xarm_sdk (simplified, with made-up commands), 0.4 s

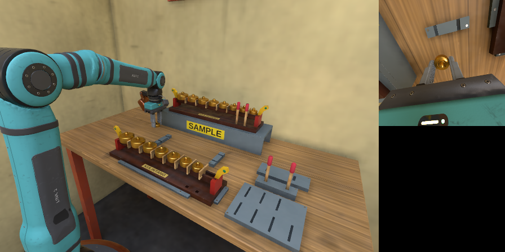R 533 356 68, 0 1 -100, -91 -41 0, 34. Base. Camera 180 -533 479, 48 78 -41, 85 -52 1
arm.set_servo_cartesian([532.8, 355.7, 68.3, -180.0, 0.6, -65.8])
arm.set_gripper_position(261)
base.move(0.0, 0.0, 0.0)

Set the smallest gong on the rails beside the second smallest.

arm.set_servo_cartesian([529.3, 238.6, 100.4, -180.1, 0.2, -65.8])
arm.set_gripper_position(11)
base.move(-0.1, 0.0, 0.0)
